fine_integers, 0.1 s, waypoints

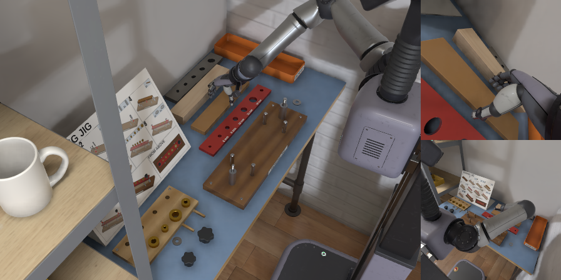R 563 -170 36, 0 0 -100, 100 -8 0, 68, tips 12 -1 105, 18 80 106, 3 79 105, -10 81 102. Base. Camera 54 883 1113, 31 -60 -74, -88 -47 0
56341,-16950,3638,23081,21306,-47,6828,1245,-120,10479,1782,7985,10552,283,7950,10497,-1027,8064,10231,0,0,0

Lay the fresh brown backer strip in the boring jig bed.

56341,-16950,1638,23062,21322,-39,6042,1244,280,10479,1782,7585,10552,383,7450,10497,-1027,7664,10231,20,-66,-1
